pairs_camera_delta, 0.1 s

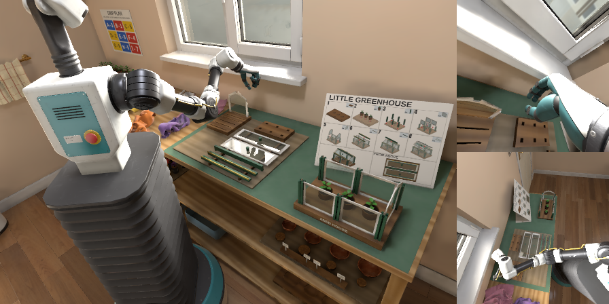R 119 -335 1452, 25 77 58, 83 -48 29, 14, tips 15 32 124, 23 61 126, 6 61 125, -10 40 66, -22 39 59. Base. Camera 1555, -13 -81 -58

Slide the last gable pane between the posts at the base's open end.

position x=-3 y=+0 z=+2 rotation rx=+0.0 ry=-0.8 rz=-0.2 grip=+1 thumb thumb_x=+0 thumb_y=+0 thumb_z=+0 index index_x=+0 index_y=+0 index_z=+0 middle middle_x=+0 middle_y=+0 middle_z=+0 ring ring_x=+0 ring_y=+0 ring_z=+0 little little_x=+0 little_y=+0 little_z=+0 | base forward=+0 left=+0 turn_left=+0.0
